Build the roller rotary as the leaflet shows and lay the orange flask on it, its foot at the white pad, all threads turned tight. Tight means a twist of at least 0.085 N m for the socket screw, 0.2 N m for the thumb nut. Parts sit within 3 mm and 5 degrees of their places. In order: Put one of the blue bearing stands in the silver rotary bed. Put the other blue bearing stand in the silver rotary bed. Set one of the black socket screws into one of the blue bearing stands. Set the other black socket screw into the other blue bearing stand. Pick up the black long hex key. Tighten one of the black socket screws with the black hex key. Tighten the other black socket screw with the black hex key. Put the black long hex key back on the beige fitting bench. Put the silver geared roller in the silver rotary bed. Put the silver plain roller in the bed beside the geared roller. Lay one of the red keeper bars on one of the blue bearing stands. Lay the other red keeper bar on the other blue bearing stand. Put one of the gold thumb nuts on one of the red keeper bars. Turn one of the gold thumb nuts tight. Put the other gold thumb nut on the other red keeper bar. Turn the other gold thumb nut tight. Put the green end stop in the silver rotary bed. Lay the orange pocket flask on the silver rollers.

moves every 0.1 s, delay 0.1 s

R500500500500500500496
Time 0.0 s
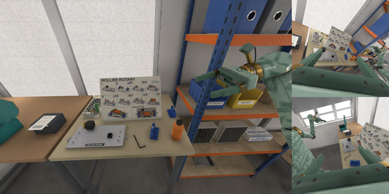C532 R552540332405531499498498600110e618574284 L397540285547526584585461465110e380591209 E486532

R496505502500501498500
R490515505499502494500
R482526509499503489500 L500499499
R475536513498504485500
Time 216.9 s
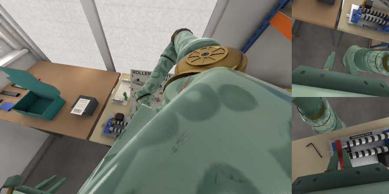C555 R495645293492593464403500522015e540555359 L417631242509588547598501479032e407568145 E440555

hold
hold
R501501500
R501503499499500500500
R501504498498499500500
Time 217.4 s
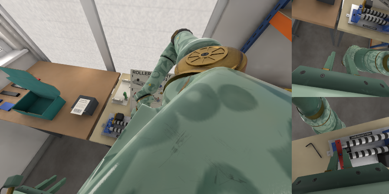C555 R495645293492593464403500522015e540555360 L417631242509588547598501479032e407568145 E440555

R501505497
R500505498
R500505499
R500505500
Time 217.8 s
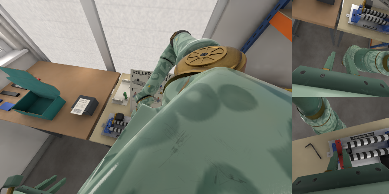C555 R496647292492592462402500522015e539557359 L417631242509588547598501479032e407568145 E440555

R500505500
R500505500
R500505500
R500505500
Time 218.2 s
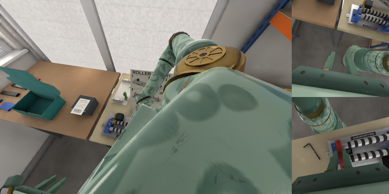C555 R496650292492592462402500522015e538558359 L417631242509588547598501479032e407568145 E440555

R501505500
R501503500
R500500500
hold
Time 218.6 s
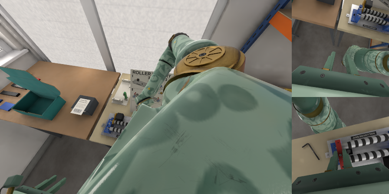C555 R495651292492592462402500522015e538559359 L417631242509588547598501479032e407568145 E440555

hold
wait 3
R501500500500500500510
R501500500500500500509
hold
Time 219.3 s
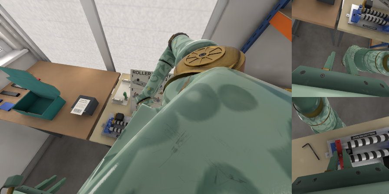C555 R496651292492592462402500522019e538559359 L417631242509588547598501479032e407568145 E440555

hold
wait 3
Re509506497
Re516510495
Re517510494
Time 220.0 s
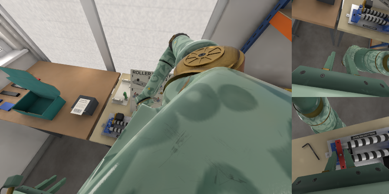C555 R496651292492592462402500521024e539560358 L417631242509588547598501479032e407568145 E440555

Re517511493
Re516511493
Re515511492
R500500499500500500500e514510492
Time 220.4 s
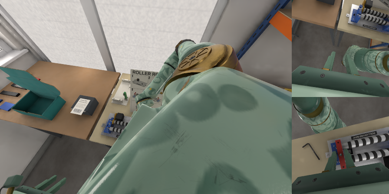C555 R496651292492592462402500521024e546564355 L417631242509588547598501479032e407568145 E440555

R501500499e513510491
Re514511491
Re514511490
Re513512489
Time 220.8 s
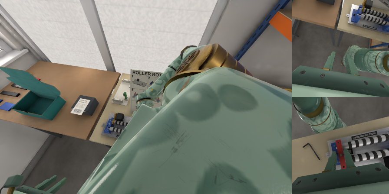C555 R496651292492592462402500521024e554570351 L417631242509588547598501479032e407568145 E440555

R500500500500500500500e510509491
Re505505495
hold
hold
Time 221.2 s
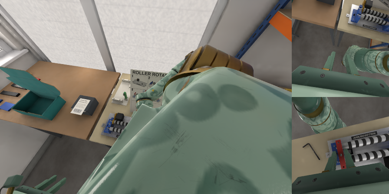C555 R495651292492592462402500521024e557573348 L417631242509588547598501479032e407568145 E440555

R499487501500500499510
R498472504500501498500
R492459509500501495500
R486450513500500491500
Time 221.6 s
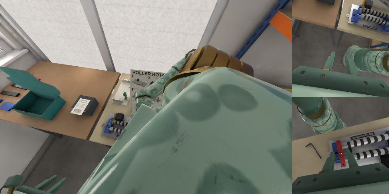C555 R495645293493592462402501522034e557570350 L417631242509588547598501479032e407568145 E440555

R482445515500500488500
R481444517500501486500
R482444518500501486500
R483443519501501486500
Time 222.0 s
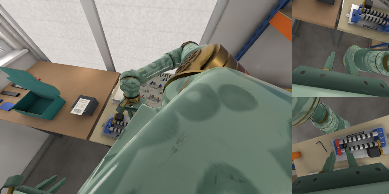C555 R488623300508593463404517522034e547565355 L417631242509588547598501479032e407568145 E440555

R490445525502504485500
R499449533504509486500
R513461542507514488500
R526474547509518490500
